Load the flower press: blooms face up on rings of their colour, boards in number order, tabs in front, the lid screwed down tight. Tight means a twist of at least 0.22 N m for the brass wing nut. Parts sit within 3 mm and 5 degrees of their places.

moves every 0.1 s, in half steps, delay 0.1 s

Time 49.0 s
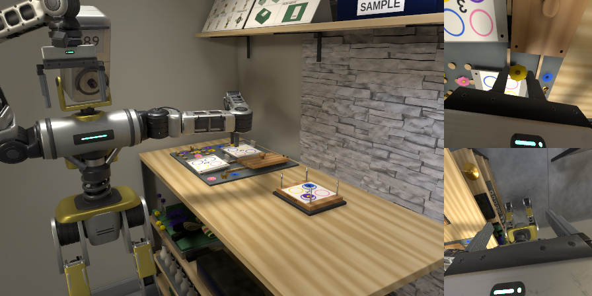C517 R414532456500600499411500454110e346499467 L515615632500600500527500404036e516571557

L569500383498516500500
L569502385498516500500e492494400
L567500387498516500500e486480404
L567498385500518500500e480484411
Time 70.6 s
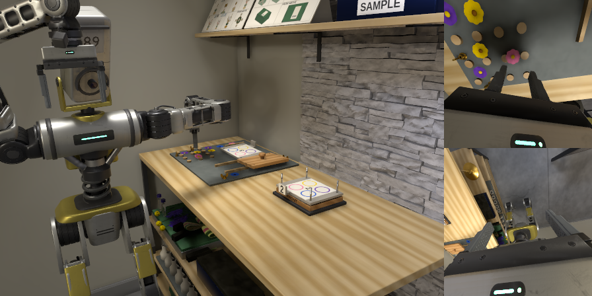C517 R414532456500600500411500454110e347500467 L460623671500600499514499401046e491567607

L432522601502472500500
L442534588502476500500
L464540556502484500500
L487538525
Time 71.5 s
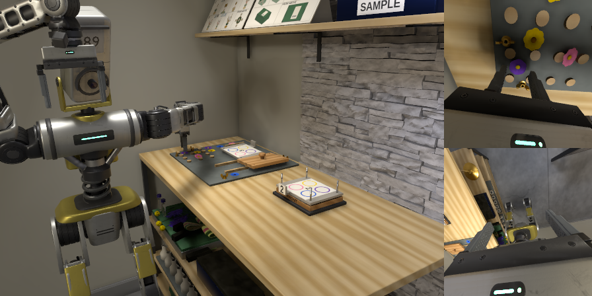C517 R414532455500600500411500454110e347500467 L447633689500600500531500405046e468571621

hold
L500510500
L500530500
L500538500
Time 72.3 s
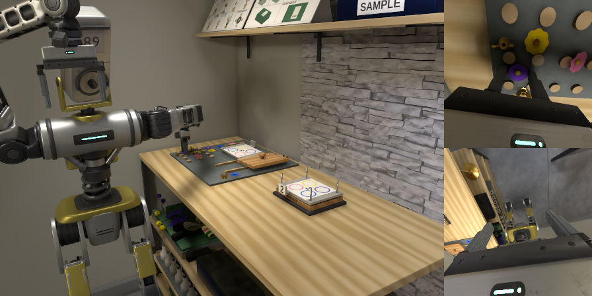C517 R414532455500600500411500454110e347500467 L447639690500600500531500405046e467573621

L500500500500500500497
hold
L500498500500500500497
hold
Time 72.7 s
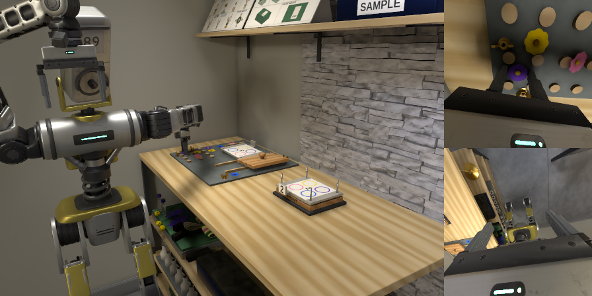C517 R414532455500600500411500454110e347500467 L447639690500600500531500405040e467573621

L500500500500500500497
hold
L500500500500500500497
hold
hold
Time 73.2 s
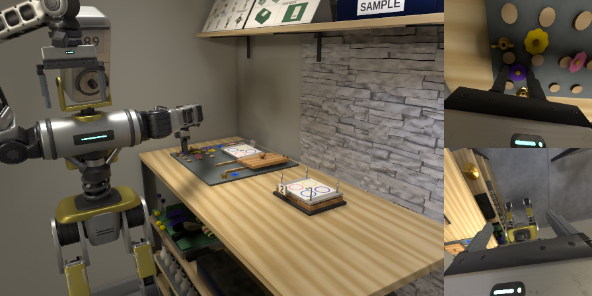C517 R414532456500600500411500454110e347500467 L447639690500600500531500405037e467573621

hold
L504468496
L513438487500498500500
L540436458500494500500
L567456427498492500500
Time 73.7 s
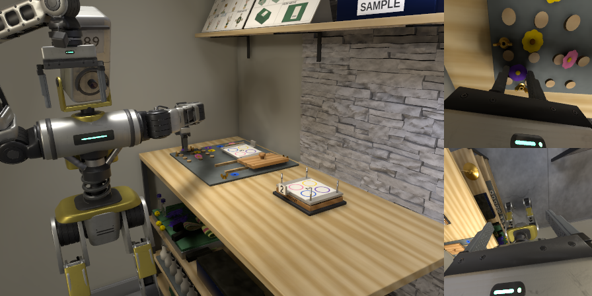C517 R414532456500600500411500454110e347500467 L449630688500600501532500405037e475569618

L586474408498490500500
L592484402500488502500
L592488400500488502500
L592490400498490500500
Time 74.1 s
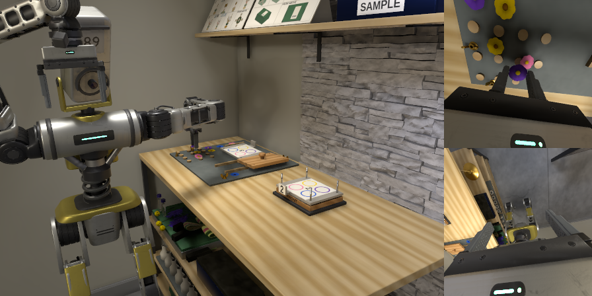C517 R414532456500600499411500454110e347500467 L467625668500600501539501408037e499567599

L592490400498488500500
L594490400498488500500
L594490400498488500500
L592490400498488500500e541500388
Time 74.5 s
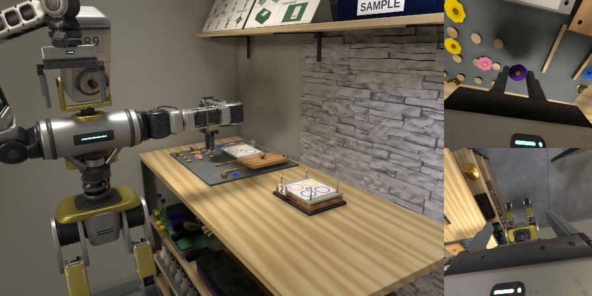C517 R414532456500600499411500454110e347500467 L487622647500600501547501412037e512566576

L592490400498488500500e529504387
L592490402498490500500e517506389
L592490402498490500500
L592488402500488500500
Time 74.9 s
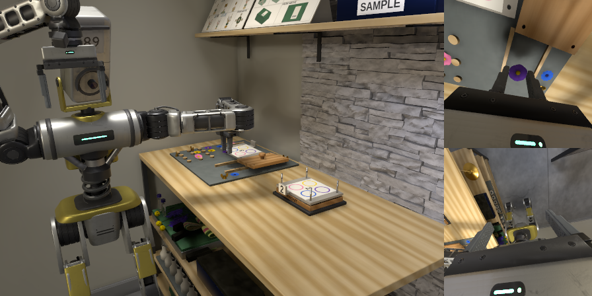C517 R414532455500600500411500454110e347500467 L507620626500600500554501416037e517567552

L592488402500488500500
L592490402498488498500
L592490402498490498500
L592490402500490500500
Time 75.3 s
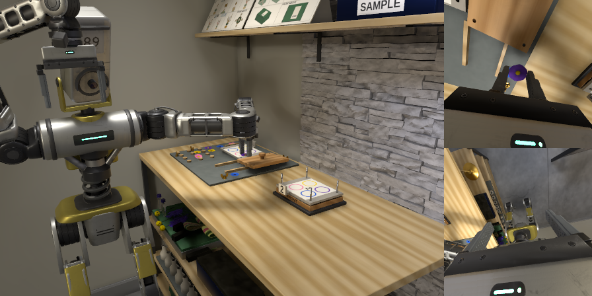C517 R414532455500600500411500454110e347500467 L527618605500600500561500421037e514567532

L592488402500488500500
L590488404500488500500
L590492404498488498500
L592496402498488498500
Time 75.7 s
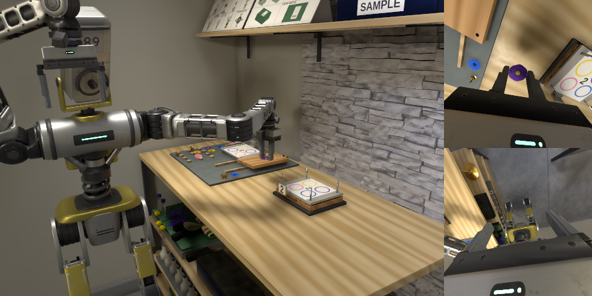C517 R414532455500600500411500454110e347500467 L546615584499600501567501426037e510566521

L592498402500488500500
L592500402500488500500
L592500402500488498500
L590502406498488498500
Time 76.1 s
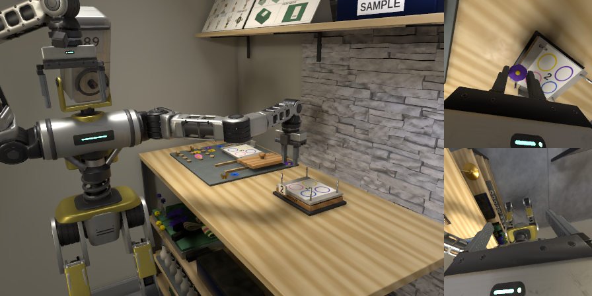C517 R414532455500600500411500454110e347500467 L566615563499600500573501432037e510566519

L579508419498490498500
L567512433500492498500
L558522444500492498500
L539550464
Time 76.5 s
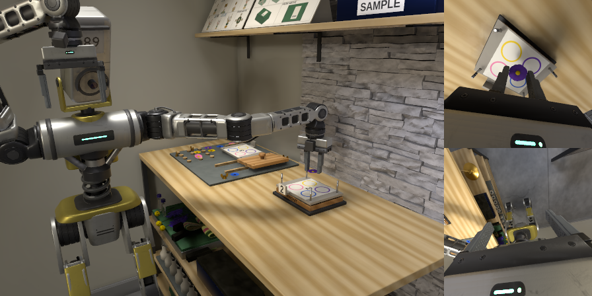C517 R414532455500600500411500454110e347500467 L582617546499600501578501437037e513566529

L521572483
L510564496
L504540502
L500516502
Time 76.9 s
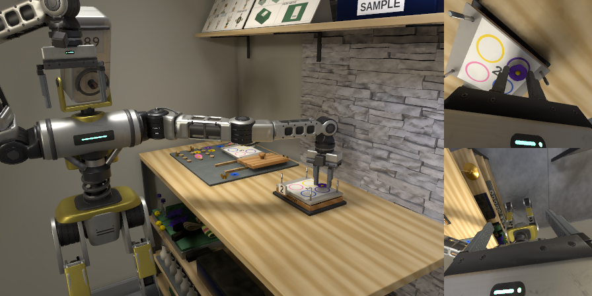C517 R414532456500600500411500454110e347500467 L586629542500600500579500438037e514572534

L500504502
hold
hold
L500500502500500500511
hold
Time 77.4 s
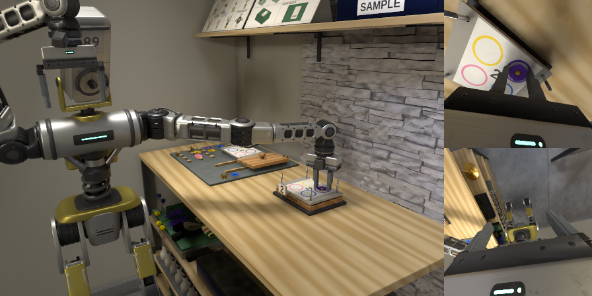C517 R414532455500600500411500454110e347500467 L586630542500600500579500438037e514573534

hold
hold
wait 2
L500464498
Re500498500 L498430502500500500497e500456490
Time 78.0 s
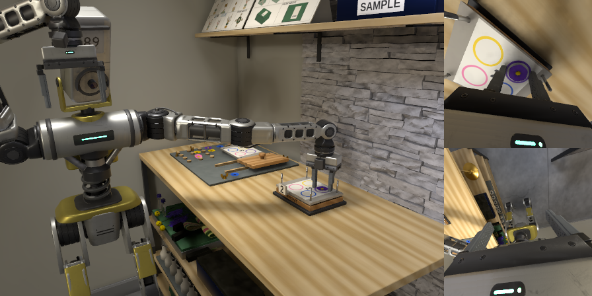C517 R414532456500600500411500454110e347500467 L586628542500600500579500438048e514571533

L481432525500502500500
L462454548500506500500
L450468560500510500500
L435480577500514500500
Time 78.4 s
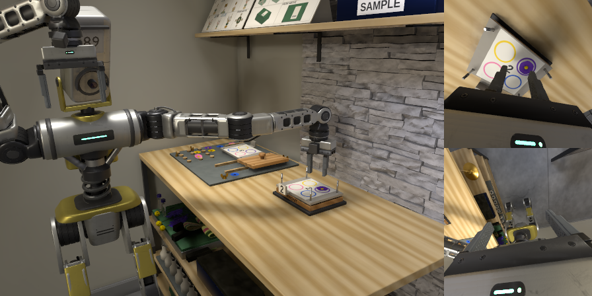C517 R414532455500600500411500454110e347500467 L579616551501600500576499435045e512565525

L420490597500516502500
L410498608500516502500e496502488
L408500610502516502500e502498504
L408502610502516502500
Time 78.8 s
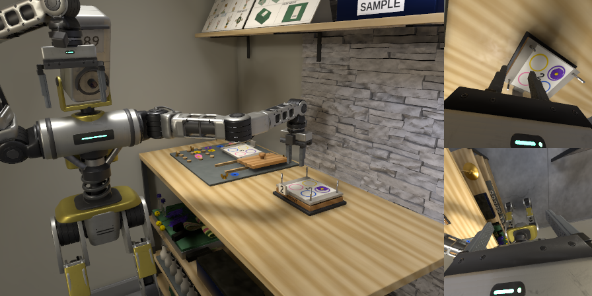C517 R414532456500600500411500454110e346499467 L561615572500600499568499427045e511565521

L409506612502518502500
L411508612500518500500
L411510612500516500500
L410508610500516502500
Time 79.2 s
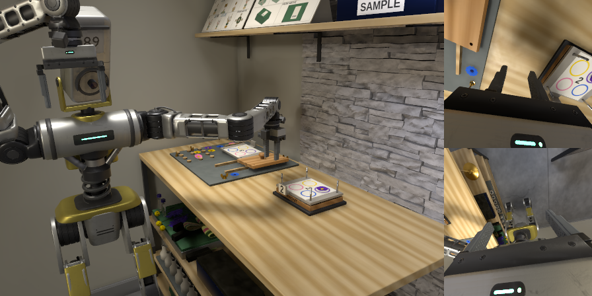C517 R414532456500600500411500454110e347500467 L542616596501600499559499419045e514567530

L410508610502518502500
L410510610502518500500
L410510608500518500500
L410510608500518502500
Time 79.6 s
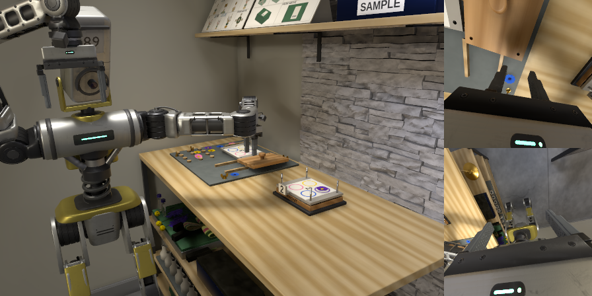C517 R414532455500600500411500454110e347500467 L523618619500600499548499412045e517567547

L410510608502516502500
L412510610502516500500
L412510610500518500500
L410510608500518500500
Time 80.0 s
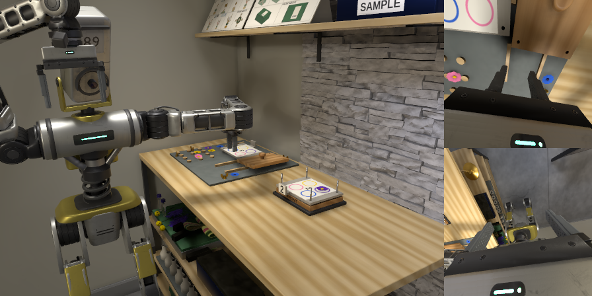C517 R414532455500600500411500454110e347500467 L503620642500600499536500407045e514567571

L410508608502516500500
L410508608502516500500
L410510608500516500500
L410510608500516500500
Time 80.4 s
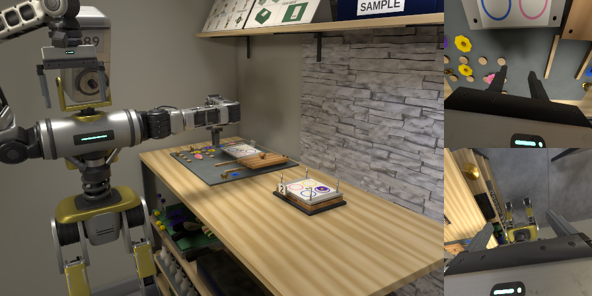C517 R414532455500600500411500454110e347500467 L484622665500600499524499403045e502567596

L412512608502516500500
L420518599502516500500
L430528587502514500500
L451536562502510500500
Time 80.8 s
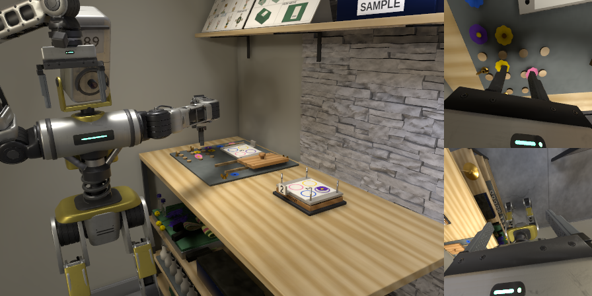C517 R414532456500600500411500454110e347500467 L467627686500600499513499401045e479568616

L475540531
L496532510
hold
hold
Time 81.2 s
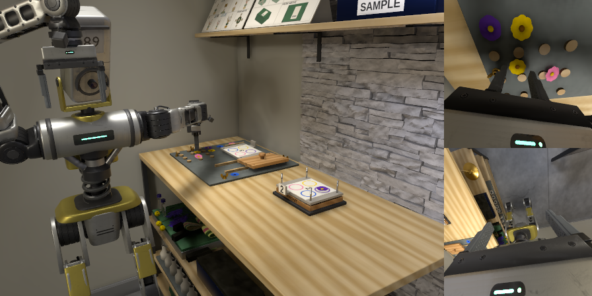C517 R414532455500600500411500454110e347500467 L463633690500600500511500401045e472571619

hold
hold
hold
L500522500
L500542500
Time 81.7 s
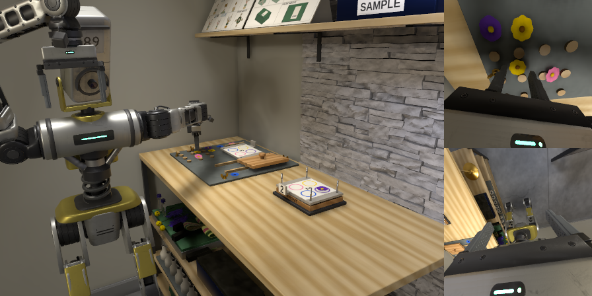C517 R414532455500600500411500454110e347500467 L463634690500600500511500401045e472572619

L500536500
L500514500
L500504500
hold
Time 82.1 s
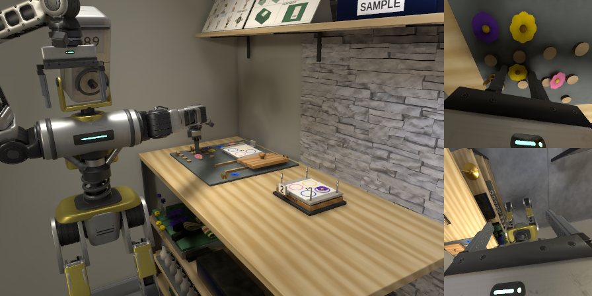C517 R414532455500600500411500454110e347500467 L463639690500600500511500401045e471574619

hold
L500500500500500500497
hold
L500500500500500500497
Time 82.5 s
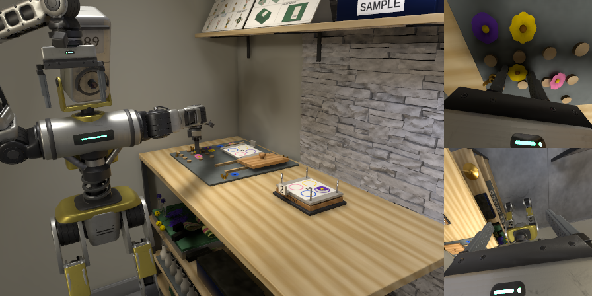C517 R414532456500600500411500454110e347500467 L463639690500600500511500401042e470574619

hold
L500500500500500500497
hold
hold
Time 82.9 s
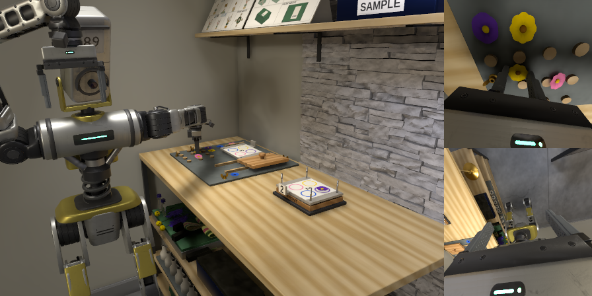C517 R414532455500600500411500454110e347500467 L463639690500600500511500401036e470574619

L500500500500500500497
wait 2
L504466496
L513436485500498500500
L538436456500494500500
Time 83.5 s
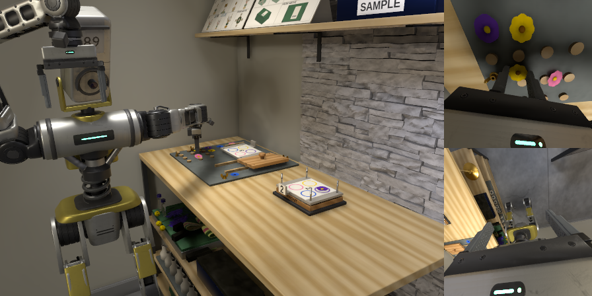C517 R414532456500600500411500454110e347500467 L465632689500600500512500401036e474571618

L563456427500490500500
L580472409500488500500
L586482398500488500500
L588488394498486500500
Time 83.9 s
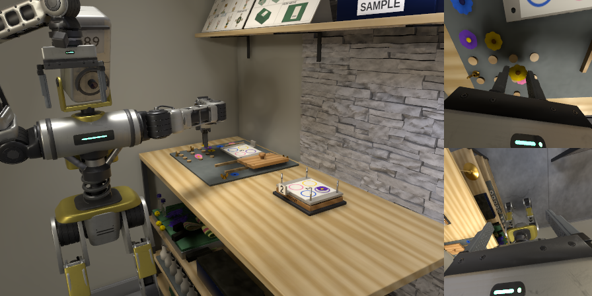C517 R414532456500600499411500454110e347500467 L480625671500600501520501402036e497568601

L590490394498486500500
L590490394498486500500
L590488394498486502500
L588488396498486502500e542500392
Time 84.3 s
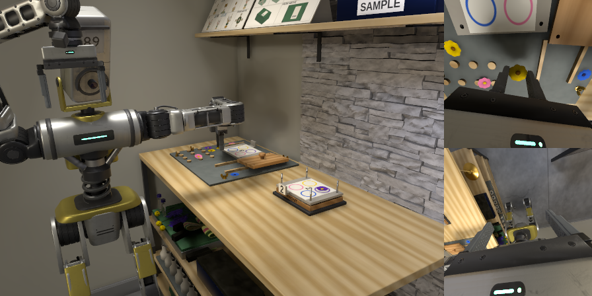C517 R414532456500600499411500454110e347500467 L499623649500600501530500405036e512565578

L588488396498486500500e532504395
L588488396500486500500
L588488398500486500500
L588490398498486500500
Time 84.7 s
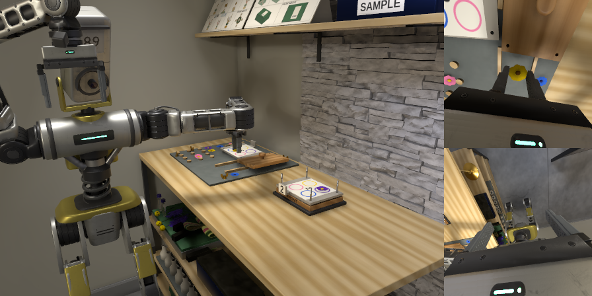C517 R414532456500600500411500454110e347500467 L518620627500600501540501408036e517566554

L588488398498486500500
L588488396500486500500
L588488396500486498500
L588488396498486498500
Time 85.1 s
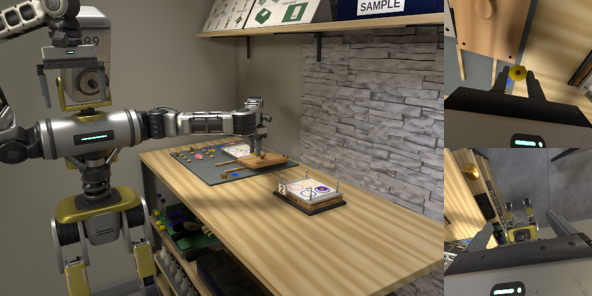C517 R414532455500600500411500454110e347500467 L537618605500600501549501413036e515566536

L588488398498486500500
L588488398500486500500
L588492398500486500500
L588496396500486498500
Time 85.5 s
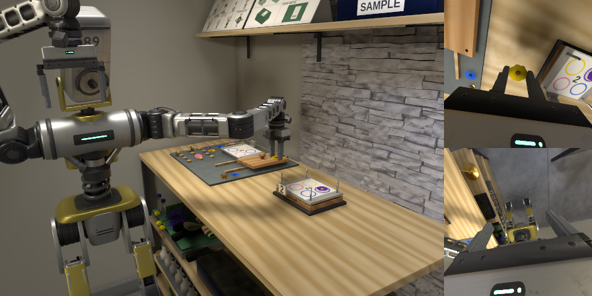C517 R414532455500600500411500454110e347500467 L556615583499600501557501418036e512565526

L588500398498486498500
L584508402498486500500
L580518409500486500500
L557544434500490498500
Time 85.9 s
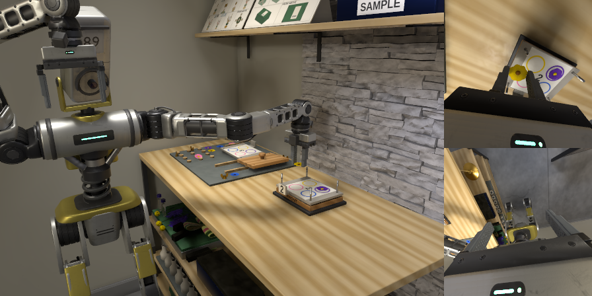C517 R414532456500600500411500454110e347500467 L574617562499600501565501424036e512566525

L531572467
L512570492498498498500e504526510
L504546500
L500520500
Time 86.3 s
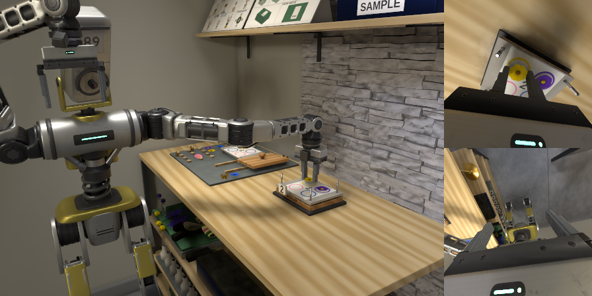C517 R414532456500600500411500454110e347500467 L578630557500600500567500426036e513571527

hold
L500502502
hold
L500500500500500500512
hold
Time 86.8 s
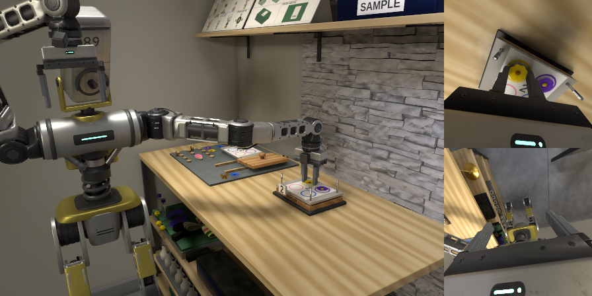C517 R414532456500600500411500454110e347500467 L578630557500600500567500426037e513572527

hold
hold
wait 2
L500464500
L494430504500498500497
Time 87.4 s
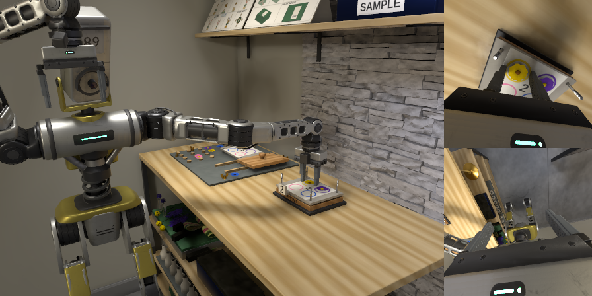C517 R414532456500600500411500454110e347500467 L578628557500600500567500426048e513570527

L461424528500488500500
L424442553500476500500
L401468572500468500500e484484463
L389488579500466502500
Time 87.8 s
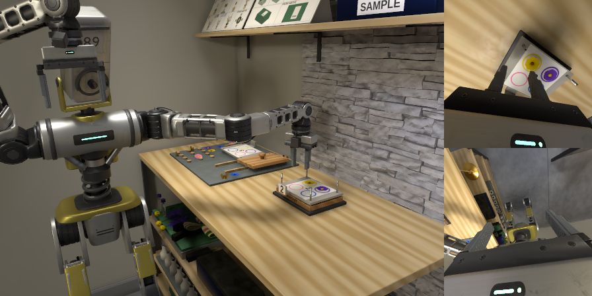C517 R414532455500600500411500454110e347500467 L565615567501600500577499437045e510565520

L385502583500466502500
L383508583502464502500
L383518583500464502500
L385524583500466502500
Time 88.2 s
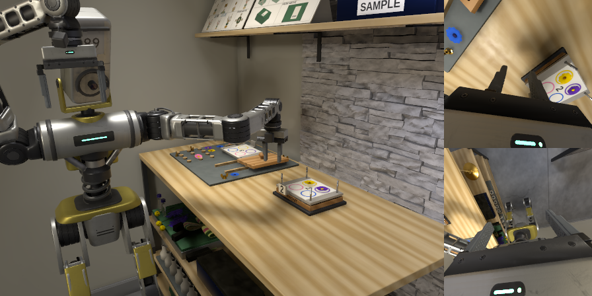C517 R414532455500600500411500454110e347500467 L540616584501600500591499458045e509566519

L387530583500466502500
L389534581502466502500
L397544574502468502500
L411552564500472502500
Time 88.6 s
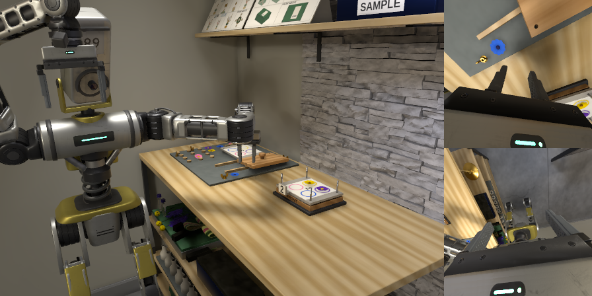C517 R414532455500600500411500454110e347500467 L517624600500600500598500482045e513569528

L444550540500482502500
L477542519
L494524504502498500500
L500508500
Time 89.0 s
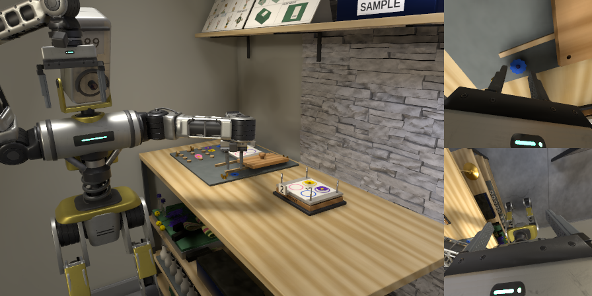C517 R414532455500600500411500454110e347500467 L509633606500600500599500490045e515570535

hold
hold
L500522500
L500542500
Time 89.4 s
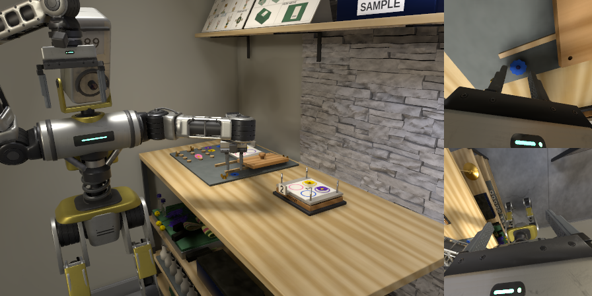C517 R414532455500600500411500454110e347500467 L509634606500600500600500490045e515570534

L500534500
L500514500
hold
hold
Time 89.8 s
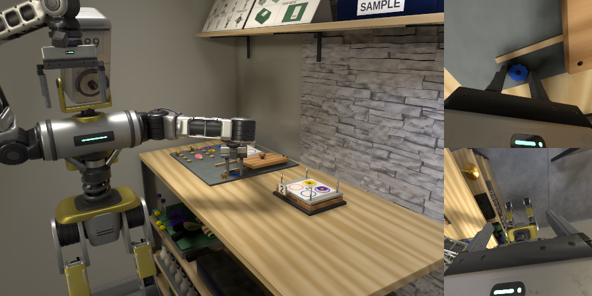C517 R414532455500600500411500454110e347500467 L509639606500600500600500490045e515571535

L500500500500500500497
hold
L500500500500500500497
hold
